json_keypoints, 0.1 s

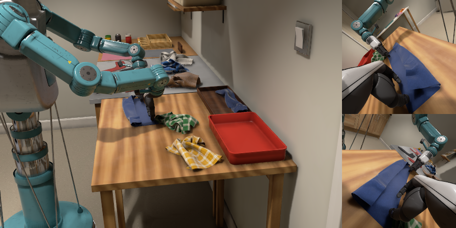R 521 -117 20, 0 0 -100, -7 100 0, 21, tips 15 22 124, 15 72 125, 7 44 74. L 506 122 21, 0 0 -100, -8 100 0, 21, tips 15 -21 125, 15 -72 125, 6 -43 74. Base. Camera 338 -1583 603, 17 92 -37, 98 -19 -3
{"right": {"points": [520.8, -117.4, 140.0, 522.3, -137.6, 20.0, 519.3, -96.8, 20.0], "thumb": [14.8, 22.1, 124.2], "index": [15.1, 72.0, 125.4], "middle": [6.5, 44.0, 73.9]}, "left": {"points": [506.3, 121.8, 140.7, 504.2, 142.8, 20.8, 507.5, 101.8, 20.6], "thumb": [15.0, -21.4, 124.6], "index": [15.1, -72.0, 125.2], "middle": [5.9, -43.2, 74.3]}, "base": [0.0, 0.0, 0.000]}

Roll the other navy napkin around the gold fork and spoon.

{"right": {"points": [521.8, -117.4, 137.7, 523.2, -137.9, 17.7, 520.3, -96.9, 17.7], "thumb": [15.0, 21.8, 124.3], "index": [15.0, 72.1, 125.4], "middle": [6.4, 43.6, 74.1]}, "left": {"points": [506.3, 122.0, 139.7, 504.3, 143.1, 19.8, 507.7, 102.1, 19.6], "thumb": [15.1, -21.3, 124.5], "index": [14.6, -71.5, 125.1], "middle": [5.7, -43.5, 74.2]}}
